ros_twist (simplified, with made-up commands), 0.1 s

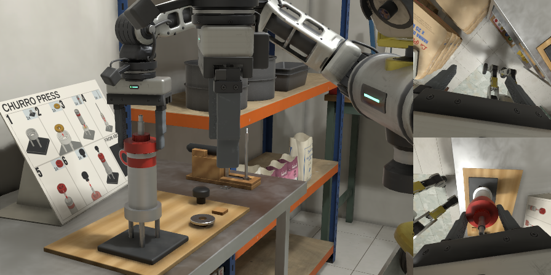R 504 -127 1022, -1 1 -100, 95 -30 -1, 64. L 390 334 1134, 0 0 -100, 0 -100 0, 110. Base. Camera 440 917 1275, -6 -97 -23, -100 6 0

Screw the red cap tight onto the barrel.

right_twist: {linear: {x: 0.000, y: -0.004, z: 0.004}, angular: {x: 0.00, y: 0.00, z: -0.36}}
right_gripper: {position: 0.055}
left_twist: {linear: {x: 0.000, y: 0.000, z: 0.000}, angular: {x: 0.00, y: 0.00, z: 0.00}}
left_gripper: {position: 0.110}
cmd_vel: {linear: {x: 0.000, y: 0.000}, angular: {z: 0.00}}
